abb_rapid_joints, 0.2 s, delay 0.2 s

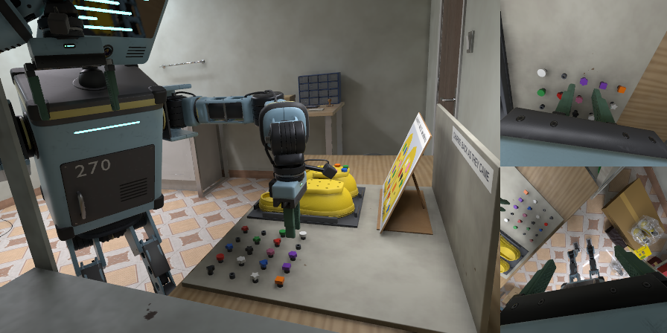R joints 139 26 -72 95 -63 115 -101, 419 -107 407, 0 0 -100, 0 -100 0, 110. L joints 114 33 -95 74 -89 84 -111, 606 230 93, 0 -1 -100, 48 -88 1, 32. Torso joints 425. Base. Camera 1091 -239 440, -77 58 -28, 62 78 -10
T_ROB_R: MoveAbsJ [139.2,25.6,-72.1,95.0,-63.3,114.6,-101.2], vmax, fine, tool0;
T_ROB_R: g_MoveTo 110.0;
T_ROB_L: MoveAbsJ [113.9,33.0,-95.3,73.6,-88.7,83.8,-110.6], vmax, fine, tool0;
T_ROB_L: g_MoveTo 32.5;
Set_torso [424.5];
Set_base [0.0,0.0,0.0];

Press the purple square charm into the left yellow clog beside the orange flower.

T_ROB_R: MoveAbsJ [139.2,25.6,-72.1,95.0,-63.3,114.5,-101.1], vmax, fine, tool0;
T_ROB_L: MoveAbsJ [110.6,24.0,-95.6,64.2,-90.1,81.1,-110.7], vmax, fine, tool0;
